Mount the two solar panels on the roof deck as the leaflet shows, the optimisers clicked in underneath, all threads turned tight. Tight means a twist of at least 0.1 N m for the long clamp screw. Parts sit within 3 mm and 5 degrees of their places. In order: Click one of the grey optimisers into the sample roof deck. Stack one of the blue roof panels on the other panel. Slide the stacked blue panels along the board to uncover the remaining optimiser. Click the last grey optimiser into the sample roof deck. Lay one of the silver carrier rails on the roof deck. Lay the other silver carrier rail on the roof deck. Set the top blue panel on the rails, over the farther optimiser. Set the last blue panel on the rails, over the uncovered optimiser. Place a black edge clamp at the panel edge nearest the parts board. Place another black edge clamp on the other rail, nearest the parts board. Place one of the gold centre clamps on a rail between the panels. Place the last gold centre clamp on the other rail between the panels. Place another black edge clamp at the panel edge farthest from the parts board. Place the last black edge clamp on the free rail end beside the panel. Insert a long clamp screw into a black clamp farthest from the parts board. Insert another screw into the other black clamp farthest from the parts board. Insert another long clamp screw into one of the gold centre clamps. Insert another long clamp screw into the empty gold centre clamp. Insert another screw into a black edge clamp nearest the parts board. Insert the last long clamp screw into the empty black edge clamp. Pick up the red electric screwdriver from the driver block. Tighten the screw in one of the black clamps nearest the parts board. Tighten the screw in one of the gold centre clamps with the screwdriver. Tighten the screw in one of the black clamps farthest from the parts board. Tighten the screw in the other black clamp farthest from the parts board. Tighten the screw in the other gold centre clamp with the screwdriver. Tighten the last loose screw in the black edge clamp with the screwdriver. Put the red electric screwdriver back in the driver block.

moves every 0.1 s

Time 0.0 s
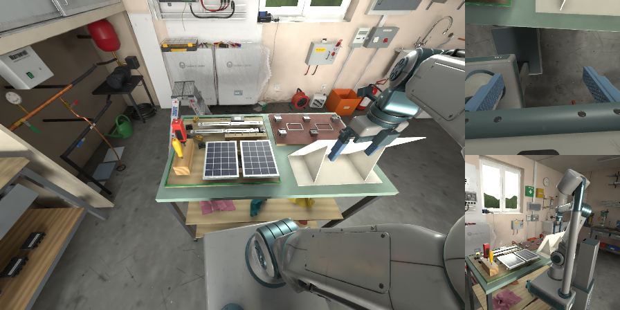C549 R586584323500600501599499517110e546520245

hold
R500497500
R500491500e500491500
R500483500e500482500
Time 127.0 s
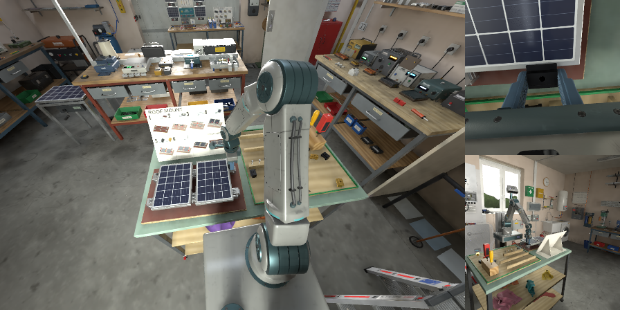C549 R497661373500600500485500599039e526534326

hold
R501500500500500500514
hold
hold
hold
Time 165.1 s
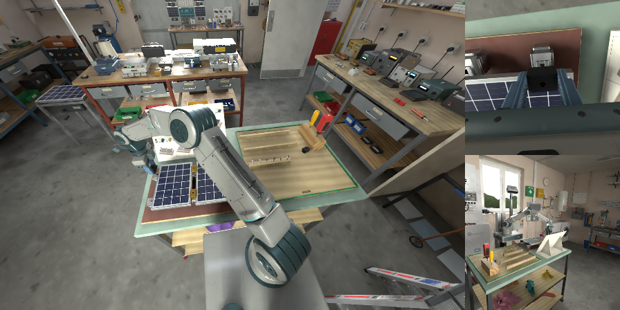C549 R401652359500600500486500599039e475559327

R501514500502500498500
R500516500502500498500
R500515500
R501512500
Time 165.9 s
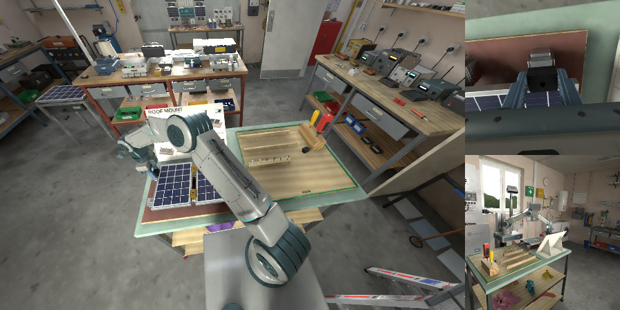C549 R401661359502600502487498599039e472563327

hold
hold
R501501500500500500514
hold
R500500500
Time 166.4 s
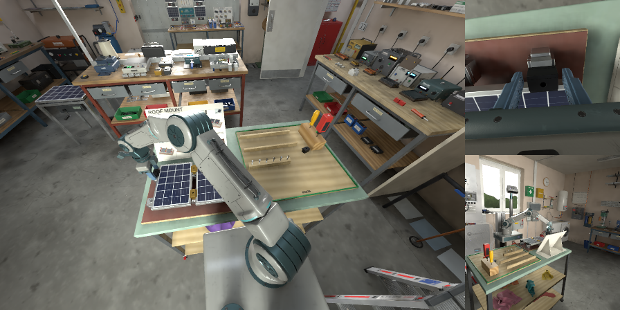C549 R401661359502600502487499599053e472563327

hold
R501494500
R502484500500501500500
R510477502500504500500
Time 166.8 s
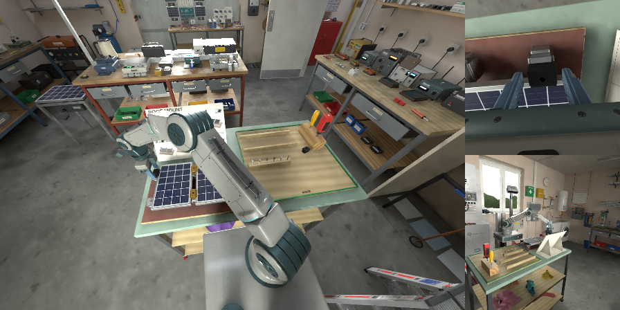C549 R402657359502600502488498599053e473562327

R522477505500508500500e519479500
R538484510500514500500e527475502
R553493514500520500500
R562499515500523500500
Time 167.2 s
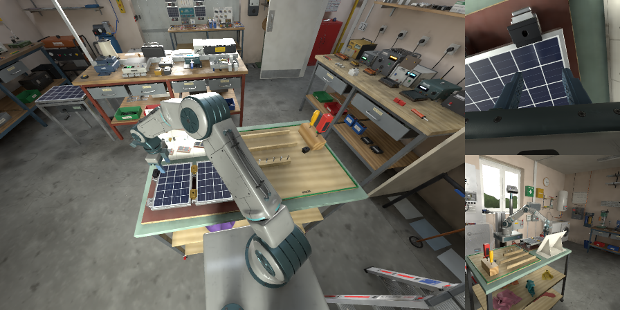C549 R420652364502600502511498599053e483551327

R565501516500525500500
R565501516500525500497
R566501516500524500500
R566501516500524500500
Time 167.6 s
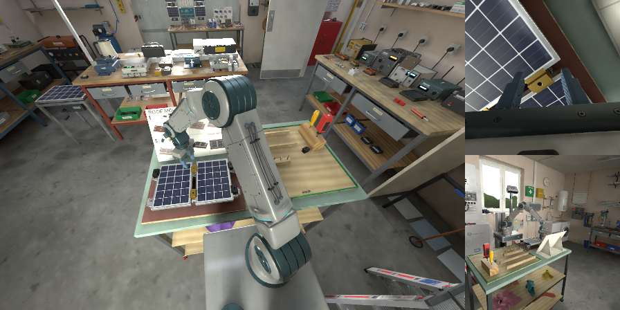C549 R448653371502600501546498589050e498541325

R565501516499525500500
R565501516499525500500
R565501516500525500500
R565501515500524500500
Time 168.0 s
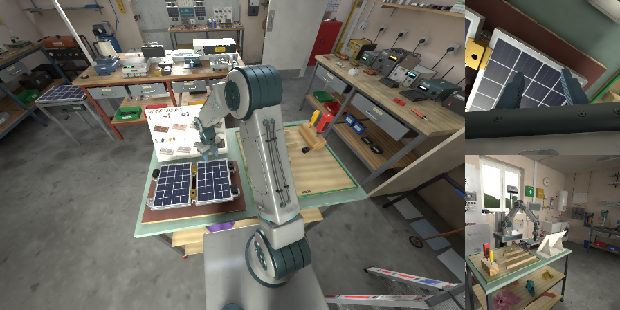C549 R475653378502600500575499566050e510536324

R564502516500524500500
R564502517500524500497
R565501516500525500500
R565501516500525500500
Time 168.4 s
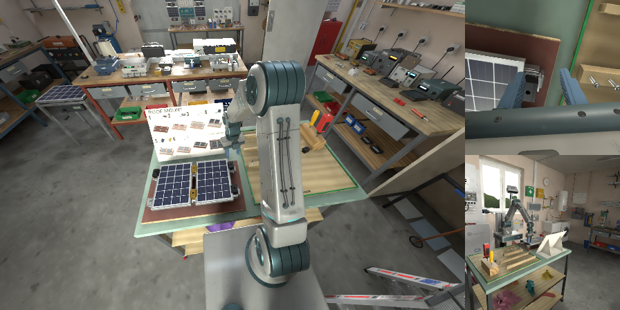C549 R503654385501600499594500535047e521534325

R565501516500524499500
R564502516500524499500
R564502516501525500500
R565502516501525500500
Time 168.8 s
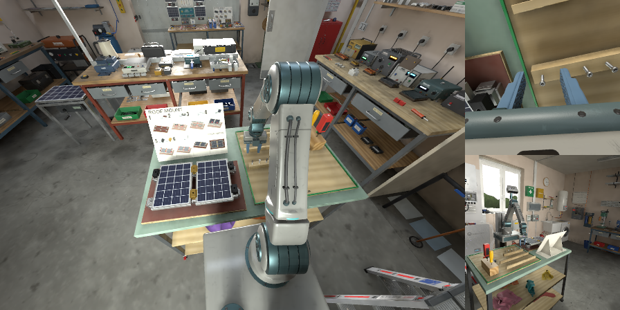C549 R531655392500600499600500499047e530535328

R565501517500524500500
R564501517500524500500
R564502516500524500500
R565502516501525499497
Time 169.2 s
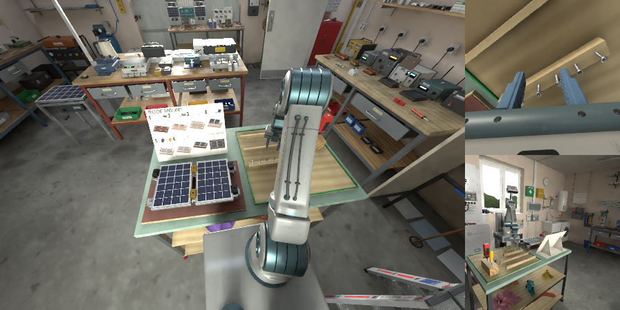C549 R558655399500600499593500464047e540540333

R565501516501525499500
R564501517500524500500
R564502517500524500500
R565502517501525499500
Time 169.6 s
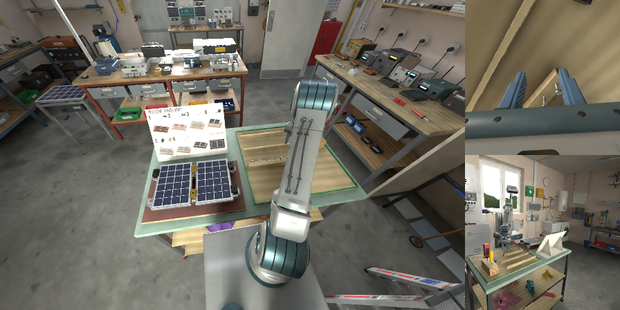C549 R583656405499600499577500436044e551549339

R565501516501525499500
R561502515501523500500
R554505514500520500500
R539509510500514499497
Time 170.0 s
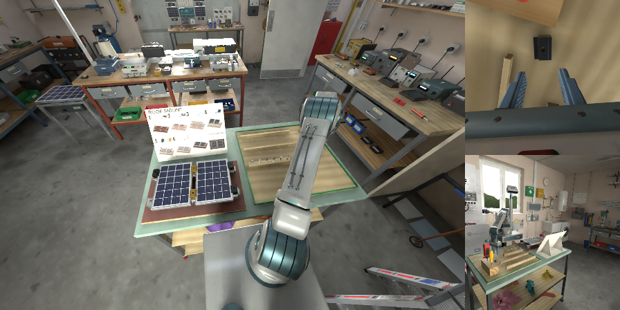C549 R611657412499600499549500413044e563563345

R520514506501508499497
R507513502501503499497
hold
R500502500
